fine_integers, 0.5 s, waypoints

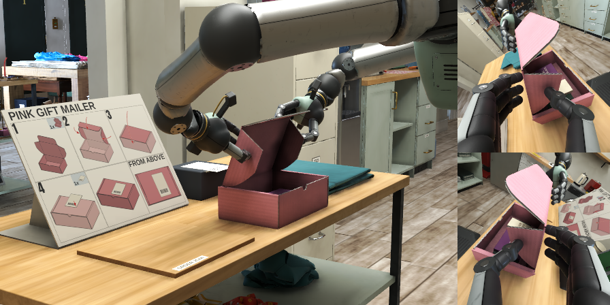R 526 -106 169, -2 91 -41, 85 24 47, 35, tips 0 -27 145, 23 26 147, 0 26 147, -23 26 147. L 529 117 169, -4 -91 -40, -84 25 -47, 35, tips 0 27 144, 23 -26 146, 0 -25 147, -23 -26 147. Camera -315 1409 433, 55 -82 -18, -83 -56 0
52633,-10562,16940,-10883,-19853,-12602,3520,0,-2720,14489,2303,2599,14682,0,2570,14679,-2303,2567,14653,52879,11660,16867,10562,-19824,12599,3486,0,2717,14449,2303,-2624,14649,0,-2539,14672,-2303,-2585,14682

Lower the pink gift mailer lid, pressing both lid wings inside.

49862,-10427,15010,-9410,-22139,-14974,3432,0,-2639,14483,2303,2266,14595,0,2642,14686,-2303,2599,14660,50128,11586,14958,9025,-21935,15049,3375,0,2614,14550,2303,-2427,14651,0,-2516,14661,-2303,-2592,14698
